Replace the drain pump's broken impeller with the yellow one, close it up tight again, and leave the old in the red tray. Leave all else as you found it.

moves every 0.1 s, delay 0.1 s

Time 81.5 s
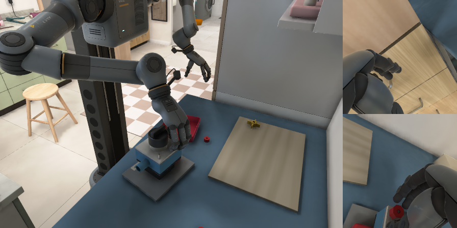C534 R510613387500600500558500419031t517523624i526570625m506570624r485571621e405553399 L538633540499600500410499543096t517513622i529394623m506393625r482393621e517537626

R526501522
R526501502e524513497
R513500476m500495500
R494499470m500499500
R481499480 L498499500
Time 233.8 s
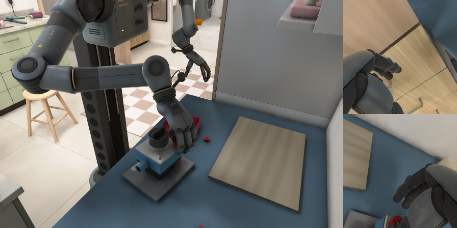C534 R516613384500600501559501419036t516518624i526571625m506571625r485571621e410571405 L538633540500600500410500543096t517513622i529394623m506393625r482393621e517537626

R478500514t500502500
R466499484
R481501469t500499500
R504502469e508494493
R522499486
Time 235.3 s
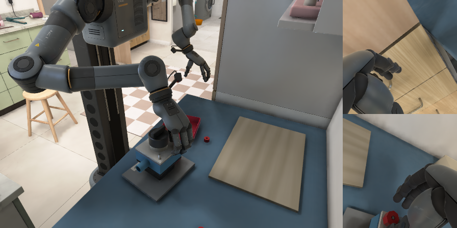C534 R513613382500600501559501419038t514516624i526571625m506571625r485571621e408571405 L537633540500600500410500543096t517513622i529394623m506393625r482393621e517537626

R500500536t502507499e500506504
R478500514t501502500
R466500484
R482500470t500499500
R505501470
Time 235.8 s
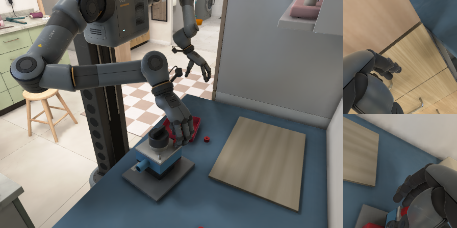C534 R512613390501600500560499420033t517524624i526571625m506576626r485573621e404570407 L538633541499600500410499543096t517513622i529394623m506393625r482393621e517537626

R522500487
R525501509
R516500528t502507500
R499499535
R478499514t500502500e479493503
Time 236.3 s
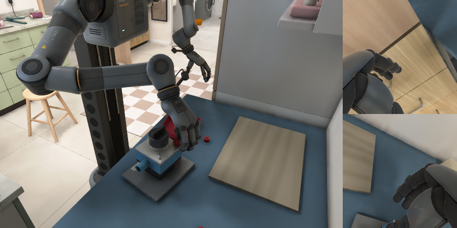C534 R518613388500600500559500419033t517522624i526571625m506571625r485571621e411572406 L538633540499600500410499543096t517513622i529394623m506393625r482393621e517537626

R466500485
R481501470t500499500
R504502469
R521500486 L500500499
R526500509 L502501500
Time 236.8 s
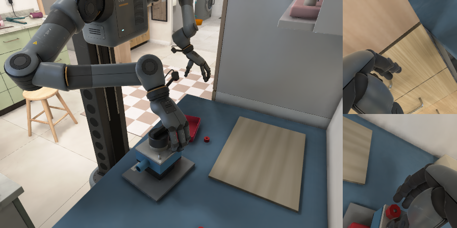C534 R512613382500600501559500419035t516519624i526571625m506571625r485571621e408570405 L537633540500600500410500543096t517513622i529394623m506393625r482393621e517537626

R517500529t502507499
R500500536t502507499
R478500514t500502500
R466500486500499500500e465482501
R478502479500492500500
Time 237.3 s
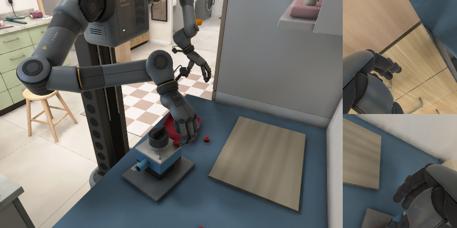C534 R515613392500600500559500420031t517524623i526571625m506571625r485576622e408572406 L538634541499600500410499543096t517513622i529394623m506393625r482393621e517537626

R496504484500487501500
R504502491500491500500m500495499
R504500497500497500500m500499500
hold
hold
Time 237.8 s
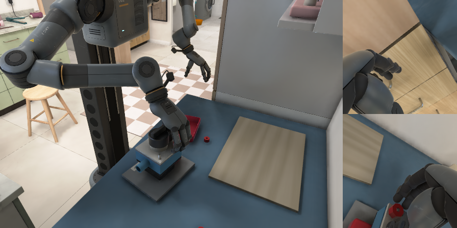C534 R511614386500600500570500428031t517523624i526571625m506570624r485571621e402566405 L538633540500600500410500543096t517513622i529394623m506393625r482393621e517537626

R503498491500508500500
R508498484500514500500
R517499495500510500500
R522499511500504500500
R515500529t503508499
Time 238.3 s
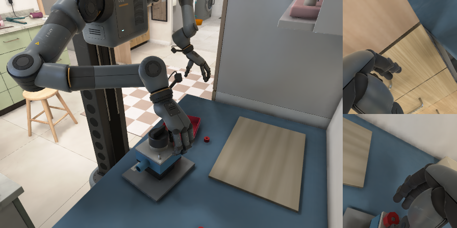C534 R514613383500600500560500420038t514516624i526571625m506570625r485570621e408569405 L538633540500600500410500543096t517513622i529394623m506393625r482393621e517537626

R500500536
R479500514t501501500
R467499485e467482502
R481501470e482484498
R503502468 L498499499
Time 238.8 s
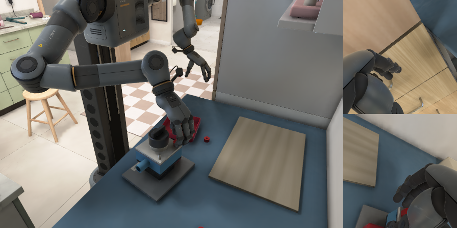C534 R512612390501600500560499420034t517523624i526571625m506576626r485573621e405569406 L538634541499600500410499543096t517513622i529394623m506393625r482393621e517537626

R521501486
R525501509
R517500529t502507499
R501499537t501506499
R478499514t500502500
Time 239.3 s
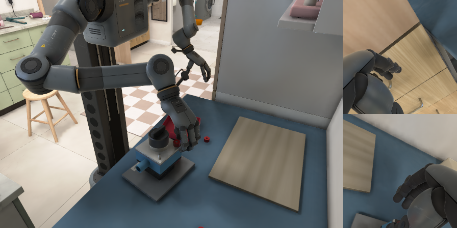C534 R518613388500600500559500419032t517522624i526571625m506571625r485571621e411571405 L538633540499600500410499543096t517513622i529394623m506393625r482393621e517537626

R466499484t500499500
R481502469t500499500e482485497
R504503469
R520500486m500497499
R523500508
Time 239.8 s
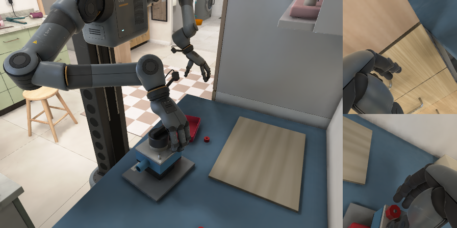C534 R512613382500600501559500419035t516519624i526571625m506571625r485571621e408569404 L537633540500600500410500543096t517513622i529394623m506393625r482393621e518537626

R508500523t502507500
R488500526t501507499
R476500511t500502500
R477499491
R492501477t500499500
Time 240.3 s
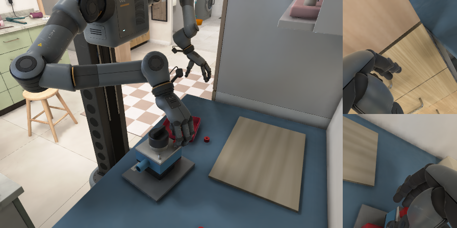C534 R512613391501600500559500420033t517524623i526571625m506576626r485571621e405570406 L538633540499600500410499543096t517513622i529394623m506393625r482393621e517537626

R511500475m500492498
R522499489m500498500
R522500508
R507500522t502506500m500501501e505503500
R488500526t502506500m500501500
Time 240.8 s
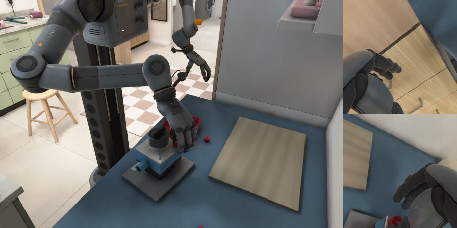C534 R517613386500600500559500419033t516521624i526571625m506570625r485570621e410570405 L538633540500600500410500543096t517513622i529394623m506393625r482393621e517537626

R476500510t501502500
R477499491
R492501477t500499500m500493498
R511501475m500492498
R523500488m500497500
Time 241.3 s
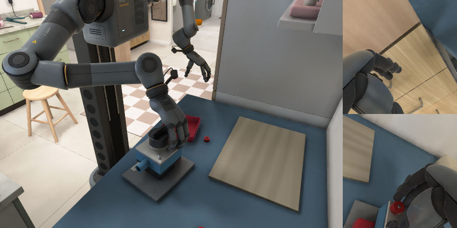C534 R510613386500600500559500420032t517524624i526572625m506572625r485570621e403568406 L538633540500600500410500543096t517513622i529394623m506393625r482393621e517537626

R523500508m500500501
R507499522t501506499m500501500
R488500526t501505499m500501500
R476500511t500501500e477492504
R477499491e478487501
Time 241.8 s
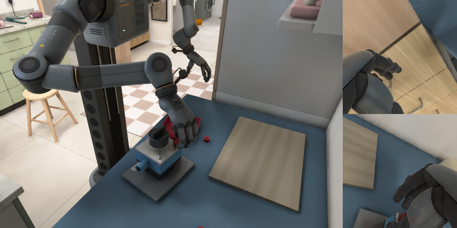C534 R514613390500600500559500419031t517523623i526571625m506570624r485570621e408570405 L538634540499600500410499543096t517513622i529394623m506393625r482393621e517537626

R492501476m500494498e493492498
R511501475m500492498e512499495
R522500488
R522500507m500499500
R507499522t502506500m500501501
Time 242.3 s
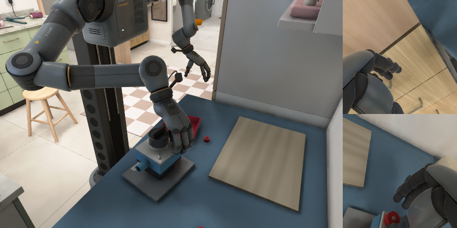C534 R513613383500600501559501419036t515517624i526571625m506570624r485570621e408568404 L538633540500600500410500543096t517513622i529394623m506393625r482393621e518537626

R488500526t502506500
R476500511t501502500m500501500
R477499493500499500500
R489502486500493500500m500493498
R503503489500487500500t500499500m500491498
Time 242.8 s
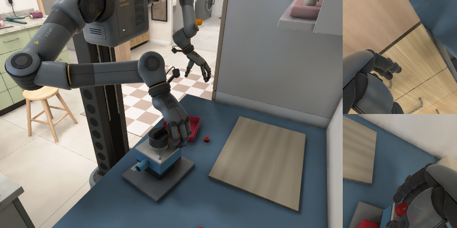C534 R510613389500600500560500420034t517524624i526571625m506578626r485571621e403568406 L538633540499600500410499543096t517513622i529394623m506393625r482393621e517537626

R506502493500490501500
R504500497500496500500i500499500m500499500
R501500499m500501501
hold
R499500500500499500500t500504500i500496500m500497500r500497500
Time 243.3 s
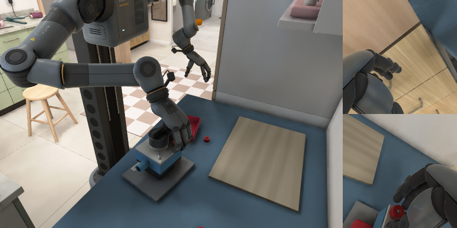C534 R511614386500600500570500428031t517523624i526571625m506570625r485570621e402565405 L538633540499600500410499543096t517513622i529394623m506393625r482393621e517537626

R500500499500496500500t500506500i499494500m500494500r500495500
R500499499500493500500t500506500i499494500r500495500
Rt500505500i499494500m500494500r500495500
Rt500505500i499494500m500494500r500495500
Rt499505500i500499500m500494500r500495500
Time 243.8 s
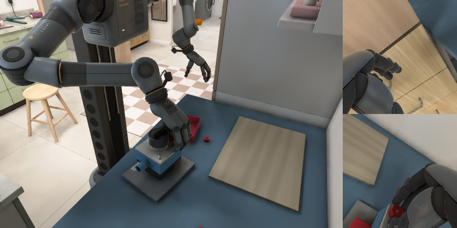C534 R511613386500600500574500433019t517529624i525565625m506564625r486565621e401564405 L538633540500600500410500543096t517513622i529394623m506393625r482393621e517537626

Ri500500499m500499499r500494500
Rt501513496i499490497m500496498r501493500
Rt503523490i499483494m500493496
R500501500500505500500t503525490i499482494m500491496
R500500500500511500500i499482494m500491496r500498500
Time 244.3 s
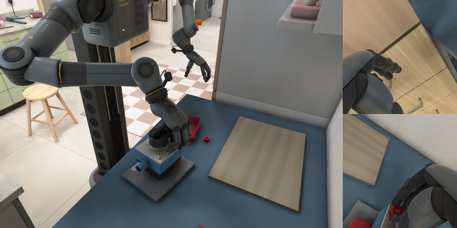C534 R511613386500600500574500433012t517533624i525563625m506561625r487556621e401564405 L538633540500600500410500543096t517513622i529394623m506393625r482393621e517537626

R500500500500513500500
R500500500500513500500e508507500
R499500500500513500500t506524490i499484494
R499500500500513500500
R499500500500508501500t507528488i499482493m500490496
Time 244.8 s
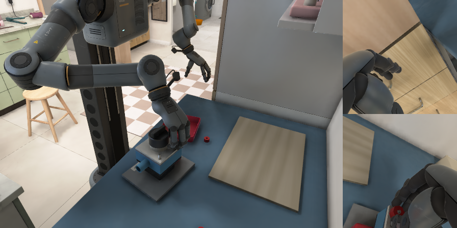C534 R511613386501600500558500419011t515533623i525561625m506561625r487554621e405568405 L538633540499600500410499543096t517513622i529394623m506393625r482393621e517537626

Rt507531486i498480492m500489495
Rt508534484i498478491m500488495r500497498
hold
Rt506526489i499483494m500490496r500498499
Rt502509498i500494499m500497499r500500501
R499499500t500499500i500501500m500501500r500501501
Rt500499500i500501500m500501500r500502500
Rt500498499i500501499m500502499r500502500
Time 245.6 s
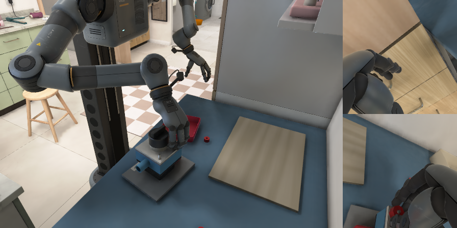C534 R511613386500600500552500415013t515532623i525563626m506562625r487555622e406570405 L538633540499600500410499543096t517513622i529394623m506393625r482393621e517537626

Rt500498500i500502500m500502500r500503500
R499499500t501494500i500505500m500505500r499507500
R499494500t501492500i501508499m500508500r499513499
R500488500m500506500r499513499
R500479500i500503500m500503500
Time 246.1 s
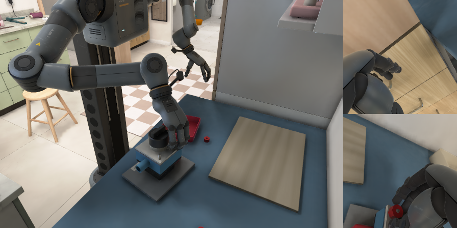C534 R511612386500600500552500415025t516526623i525568625m506568625r486563621e406569405 L538633540500600500410500543096t517513622i529394623m506393625r482393621e517537626

R501472499t501499500r500503500
R503475492500498500500t501500501i500499500
R505486483500497500500i500499500
R508501470500494499500i500499500
R510514459500492499500e505495496
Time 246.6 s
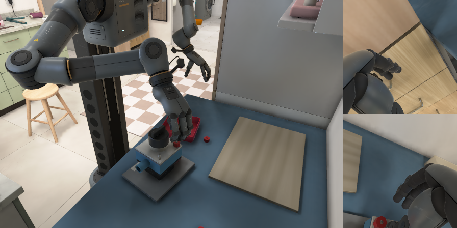C534 R512602381500600500555500417031t517523624i526571625m506571625r485571621e408565403 L538633540500600500410500543096t517513622i529394623m506393625r482393621e517537626

R511523455500491500500
R512526454500490500500
R512528454500490499500
R512529454500491499500
R512530456500491499500
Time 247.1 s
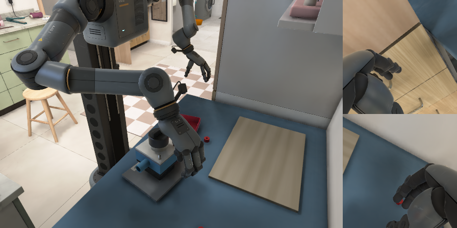C534 R518613359500600501568501426031t517523624i526571625m506571625r485571621e414565401 L538633540500600500410500543096t517513622i529394623m506393625r482393621e517537626

R512529456499491499500
R511529458499491500500
R510526463499492500500
R508520473499494499500
R505513484499497499500
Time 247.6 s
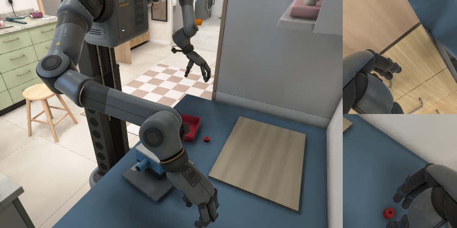C534 R524628336500600501579501438031t517523624i526571625m506571625r485571621e431568400 L538633540500600500410500543096t517513622i529394623m506393625r482393621e517537626

R501507493
R500502498
hold
R500500500
R500501500
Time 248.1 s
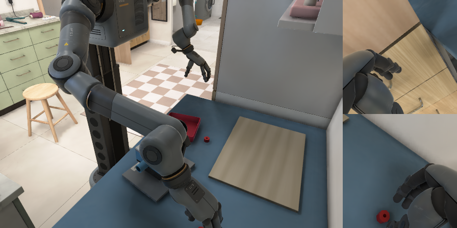C534 R526631332500600500580500440031t517523624i526571625m506571625r485571621e437568401 L538633540500600500410500543096t517513622i529394623m506393625r482393621e517537626

R501505501
R502510502500499501500
R502516502
R502521502
R501519501
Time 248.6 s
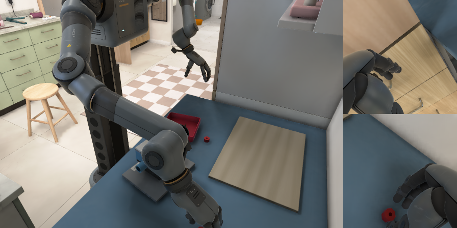C534 R526637332499600500581500441031t517523624i526571625m506571625r485571621e439569402 L538633540500600500410500543096t517513622i529394623m506393625r482393621e517537626

R501511500
R500504500
hold
hold
hold
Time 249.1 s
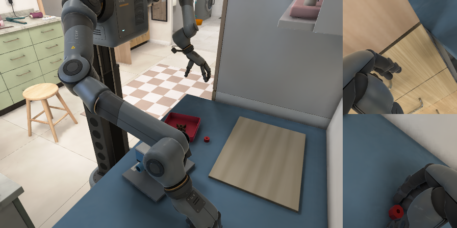C534 R527641333500600500581500441031t517523624i526571625m506571625r485571621e441571403 L538633540500600500410500543096t517513622i529394623m506393625r482393621e517537626

Rt500504500i500496500m500497500r500497500
Rt500506500i499494500m500495500r500495500
R500500500i499494500m500495500
Rt500505500i499494500m500495500r500495500
Rt500505500i499494500m500495500r500495500
Rt500505500i499494500m500494500r500495500
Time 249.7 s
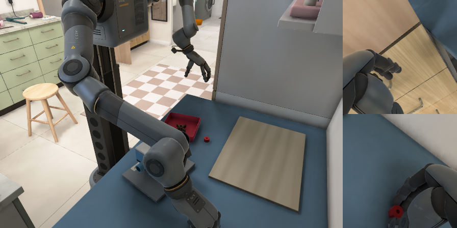C534 R527641333500600500581500441019t517529624i525564625m506565625r486565621e441571403 L538633540500600500410500543096t517513622i529394623m506393625r482393621e517537626

Rt500500499i500499499m500494499r500495500
Rm500494500r500495500
Rt501508498i500494498m500500499r501493500
Rt501513497i499492498m500500499
Rt501514497i499492499
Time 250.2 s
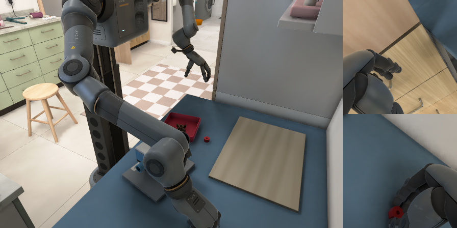C534 R527641333500600500581500441015t516529624i525562625m506559625r487557621e441571403 L538633540500600500410500543096t517513622i529394623m506393625r482393621e517537626

R500496500i499492498m500498499
R500491500i499491498m500497499
R499479501t503511497
R498467503500499500500
R494458508500496500500t503512497
